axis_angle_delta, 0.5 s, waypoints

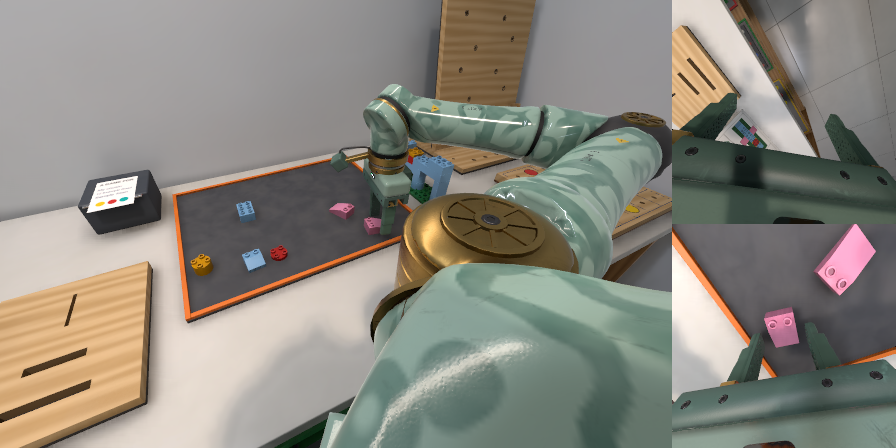R 253 -540 31, 0 -1 -100, 53 -85 1, 51. L 511 110 236, 1 0 -100, 0 100 0, 110. Base. Head -73 39. Camera 207 -82 389, 23 -74 -64, -96 -29 0

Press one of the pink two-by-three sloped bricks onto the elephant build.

right position: 0.0 -0.1 -1.0; rotation: -0.08 -0.25 -0.97 0.6
left position: 0.0 0.0 0.0; rotation: 0.52 0.84 -0.18 0.5
base: 0.0 0.0 0.0
